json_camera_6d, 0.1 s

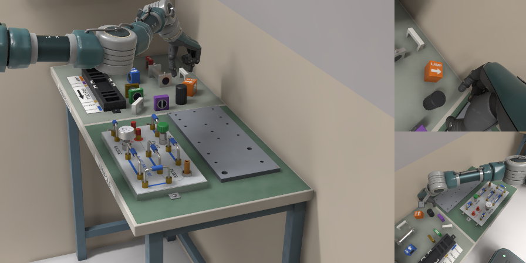R -44 -185 1981, -3 90 44, 74 -28 62, 30, tips 15 16 124, 15 78 126, 6 44 74, -10 40 66, -22 39 60. Base. Camera 840, 2 -89 -45
{"arm": {"position": [-0.044, -0.185, 1.981], "rotation": [-0.675, -0.347, 0.651, 0.737, -0.277, 0.617], "gripper": 0.030, "thumb": [0.015, 0.016, 0.124], "index": [0.015, 0.078, 0.126], "middle": [0.006, 0.044, 0.074], "ring": [-0.010, 0.040, 0.066], "little": [-0.022, 0.039, 0.060]}, "base": [0.000, 0.000, 0.000]}

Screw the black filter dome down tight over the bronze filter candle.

{"arm": {"position": [-0.047, -0.176, 2.009], "rotation": [-0.665, -0.349, 0.660, 0.746, -0.276, 0.606], "gripper": 0.031, "thumb": [0.015, 0.015, 0.124], "index": [0.015, 0.078, 0.125], "middle": [0.006, 0.044, 0.075], "ring": [-0.010, 0.040, 0.066], "little": [-0.021, 0.039, 0.060]}, "base": [0.000, 0.000, 0.000]}
